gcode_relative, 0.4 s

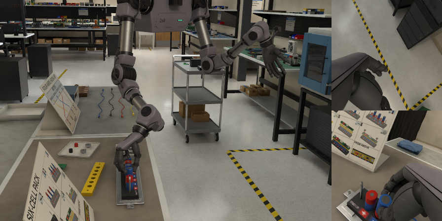R 426 -541 88, 34 -16 -93, -36 -93 3, 20, tips 14 29 124, 22 64 125, 5 64 124, -12 43 55, -28 40 51. L 526 349 388, 81 -4 -58, 45 -61 66, 96, tips 15 12 123, 26 -105 124, 5 -106 125, -16 -106 122, -40 -102 103. Base. Camera 1371 -1272 672, -69 67 -29, 69 72 2

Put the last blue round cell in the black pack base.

T1 G91 G1 X0.1 Y-0.2 Z-8.4 A0.0 B0.0 C0.0 S4.9
